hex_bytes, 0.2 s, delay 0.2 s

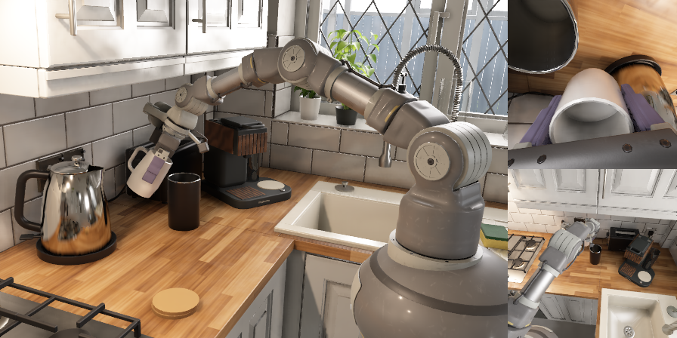R -255 398 1268, -48 88 -6, 10 -1 -100, 77. Camera 564, 1 28 96, 100 -4 0

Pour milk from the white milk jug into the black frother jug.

8487D282B80080080049F
